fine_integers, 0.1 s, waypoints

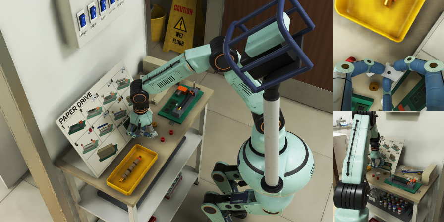R 453 184 41, 0 0 -100, 97 -26 0, 23, tips 0 -17 130, 19 8 133, -19 8 133. Base. Camera -7 1120 1272, 24 -65 -72, -94 -34 0
45319,18355,4064,24870,19134,49,2314,0,-1680,13015,1932,814,13274,-1944,779,13282,0,0,0

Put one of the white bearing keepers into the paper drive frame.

42569,13156,9545,28449,13291,-45,943,0,-1542,12942,892,563,12742,-889,511,12754,40,19,1
